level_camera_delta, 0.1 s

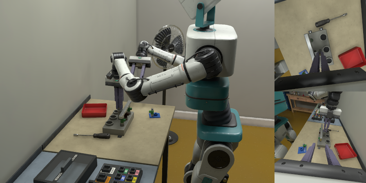R -12 638 1758, -19 57 -80, -97 0 23, 44. L -95 704 1552, 0 100 0, -95 0 32, 7. Base. Camera 1588, 0 37 93, 100 0 0

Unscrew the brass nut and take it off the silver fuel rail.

R500500500 L499500500500500500515
